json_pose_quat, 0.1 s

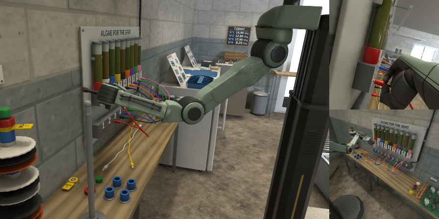R 750 93 1029, 38 -50 -78, -13 -86 50, 0, tips 19 46 128, 25 67 131, 8 53 85, -13 48 76. Camera 252 1183 1400, 20 -93 -31, -97 -23 5
{"arm": {"position": [0.750, 0.093, 1.029], "rotation": [0.265, 0.942, -0.010, 0.204], "gripper": 0.000, "thumb": [0.019, 0.046, 0.128], "index": [0.025, 0.067, 0.131], "middle": [0.008, 0.053, 0.085], "ring": [-0.013, 0.048, 0.076]}}

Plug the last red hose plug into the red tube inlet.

{"arm": {"position": [0.761, 0.097, 1.028], "rotation": [0.264, 0.943, -0.013, 0.202], "thumb": [0.026, 0.068, 0.113], "index": [0.030, 0.042, 0.114], "middle": [0.008, 0.053, 0.081], "ring": [-0.013, 0.048, 0.073]}}
